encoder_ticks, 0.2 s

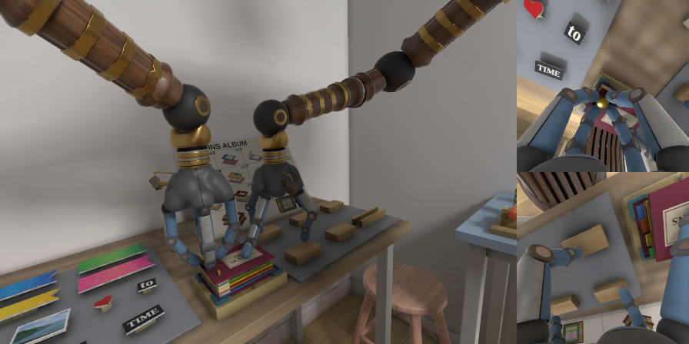R joints -9 58 -101 86 57 -81 62, 408 256 856, 3 -3 -100, 77 64 0, 105, tips 0 -63 179, 153 0 151, 0 62 179, -146 0 158. L joints 95 82 -138 128 50 -60 -131, 327 448 882, 0 -1 -100, 100 3 0, 23, tips 0 21 179, 22 -1 180, -1 -22 179, -22 1 179. Torso joints 509. Base. Camera -126 466 1125, 94 -29 -19, -31 -95 -8
1941,2706,904,3022,2693,1131,2749,105,0,-63,179,153,0,151,0,62,179,-146,0,158,3126,2981,477,3503,2616,1362,563,23,0,21,179,22,-1,180,-1,-22,179,-22,1,179,509,0,0,2048

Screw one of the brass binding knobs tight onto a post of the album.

1935,2707,903,3017,2692,1128,2749,106,0,-63,179,155,0,146,0,62,179,-145,0,158,3127,2978,475,3501,2610,1359,570,22,0,20,179,20,0,179,0,-21,179,-21,0,179,509,0,0,2048
